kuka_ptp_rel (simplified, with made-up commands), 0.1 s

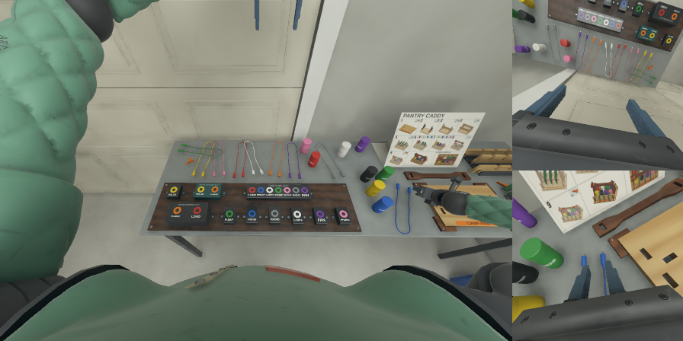R joints 60 94 -107 104 -3 -24 -74, 543 -782 86, 66 -23 -72, -34 -94 -1, 27. L joints 101 16 -82 79 -81 103 -115, 841 -71 634, 0 0 -100, 0 100 0, 110. Torso joints 869. Base. Head 0 54. Camera 136 -8 818, 58 1 -81, 0 -100 -1

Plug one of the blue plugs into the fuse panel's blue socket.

R: PTP_REL {A1 -0.37, A2 -0.59, A3 -0.25, A4 -0.56, A5 -1.37, A6 -0.09, A7 1.57}
L: PTP_REL {A1 0.01, A2 0.03, A3 0.01, A4 0.05, A5 0.01, A6 0.00, A7 0.03}
